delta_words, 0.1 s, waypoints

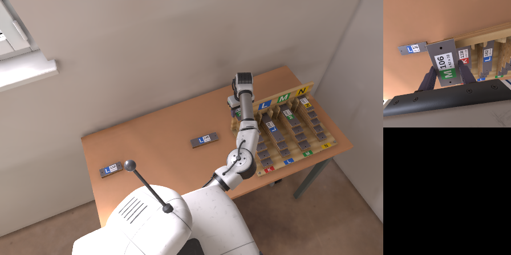R 172 1108 784, 0 100 0, 92 0 38, 51. Base. Camera 1322, -4 84 54, 100 5 0

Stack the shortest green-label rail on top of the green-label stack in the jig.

R left 1 tipaway 0 close 10 B497488500
